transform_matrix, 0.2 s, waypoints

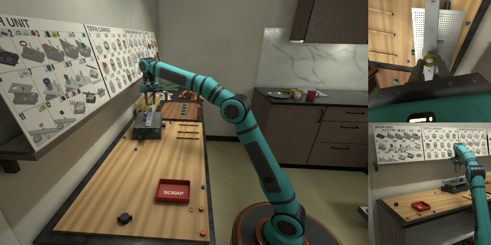R 797 -449 206, 0 0 -100, 93 37 0, 33. Camera 575 646 579, 1 -91 -42, -100 -2 2
matrix: -0.366 0.931 -0.005 0.797 0.931 0.366 -0.001 -0.449 0.001 -0.005 -1.000 0.206; gripper: 0.033

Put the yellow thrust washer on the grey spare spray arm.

matrix: -0.362 0.932 -0.005 0.798 0.932 0.362 -0.003 -0.451 -0.001 -0.006 -1.000 0.205; gripper: 0.023
